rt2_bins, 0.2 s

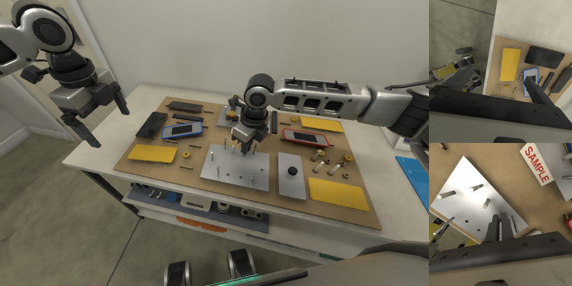R 416 -167 65, -1 0 -100, 60 -80 0, 7. L 454 197 192, 0 0 -100, 92 -39 0, 110. Base. Head -10 50. Camera 116 -13 476, 64 -11 -76, -17 -99 0

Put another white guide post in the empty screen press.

0 128 128 128 128 129 128 205 128 128 128 128 128 128 0 128 128 128 128 128
